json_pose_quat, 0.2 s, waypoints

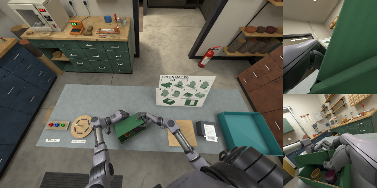R 346 -80 117, 7 92 -39, 98 0 18, 43, tips 16 22 124, 23 73 125, 5 86 125, -11 40 60, -27 38 55. L 447 -20 53, -7 -74 -66, -6 67 -74, 0, tips 15 -42 124, 21 -52 125, 5 -49 125, -12 -41 61, -27 -39 55. Base. Camera 217 -29 838, 41 -21 -89, -46 -89 0
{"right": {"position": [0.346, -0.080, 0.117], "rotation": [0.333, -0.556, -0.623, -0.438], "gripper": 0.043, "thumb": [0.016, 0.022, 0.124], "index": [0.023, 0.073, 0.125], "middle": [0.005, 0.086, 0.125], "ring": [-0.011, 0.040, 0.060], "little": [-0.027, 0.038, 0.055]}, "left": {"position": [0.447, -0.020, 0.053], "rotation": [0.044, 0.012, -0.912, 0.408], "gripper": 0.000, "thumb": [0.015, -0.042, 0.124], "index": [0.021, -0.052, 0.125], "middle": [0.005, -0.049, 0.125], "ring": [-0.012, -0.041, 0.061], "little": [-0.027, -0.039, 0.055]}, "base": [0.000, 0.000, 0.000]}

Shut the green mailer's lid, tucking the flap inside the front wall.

{"right": {"position": [0.345, -0.080, 0.104], "rotation": [0.337, -0.560, -0.622, -0.432], "gripper": 0.040, "thumb": [0.016, 0.024, 0.126], "index": [0.023, 0.079, 0.127], "middle": [0.005, 0.085, 0.125], "ring": [-0.011, 0.040, 0.061], "little": [-0.027, 0.038, 0.056]}, "left": {"thumb": [0.015, -0.045, 0.123], "index": [0.021, -0.050, 0.125], "middle": [0.005, -0.049, 0.124]}}
